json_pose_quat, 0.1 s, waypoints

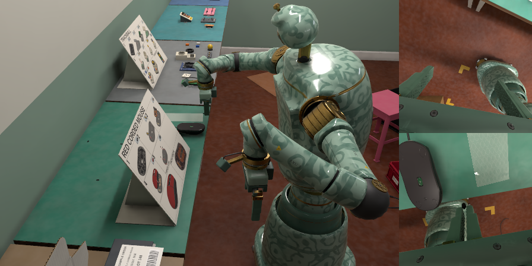R 420 -263 71, -5 -5 -100, -8 -100 5, 6. L 339 441 197, 0 0 -100, 0 -100 0, 110. Base. Camera 502 1224 903, -3 -85 -53, -100 4 -1
{"right": {"position": [0.420, -0.263, 0.071], "rotation": [0.024, 0.999, -0.040, -0.023], "gripper": 0.006}, "left": {"position": [0.339, 0.441, 0.197], "rotation": [0.001, -1.000, 0.000, -0.001], "gripper": 0.110}, "base": [0.000, 0.000, 0.000]}

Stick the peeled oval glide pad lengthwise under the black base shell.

{"right": {"position": [0.437, -0.194, 0.069], "rotation": [0.022, 0.999, -0.032, -0.032]}, "left": {"rotation": [0.000, -1.000, 0.000, 0.000]}}
